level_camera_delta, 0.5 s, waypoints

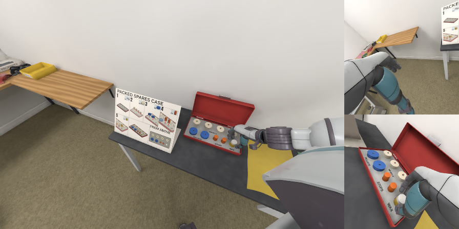R 368 627 348, -3 100 -1, -23 0 97, 40, tips 21 28 153, 29 88 154, 6 88 154. L -635 373 22, 0 100 0, 38 0 -93, 119, tips 21 13 152, 30 -130 154, 6 -130 154. Base. Head -22 48. Camera 1487, 0 74 67, 100 0 0

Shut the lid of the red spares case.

R447374572515441473501t500500500i500500500m500500500 L500500500 E500500
